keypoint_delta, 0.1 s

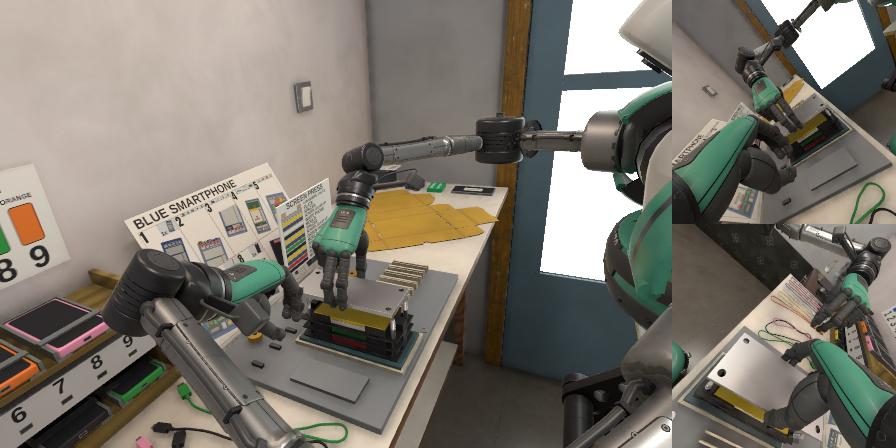R -8 361 585, -2 100 -1, -47 -2 -88, 74, tips 14 3 125, 24 93 126, 6 93 125, -10 43 56, -22 42 50. L -101 328 455, 17 93 31, -46 36 -81, 17, tips 15 -31 125, 23 -63 125, 6 -63 125, -10 -41 66, -21 -39 59. Base. Camera 494, -3 38 92, 100 9 0

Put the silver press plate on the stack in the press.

R506510508496500488509502514t504547491i498476500m499476496r500500500l501499500 L504498507496502494501500502t500500500i500500500m500501500r500501499l500500500 B500500500
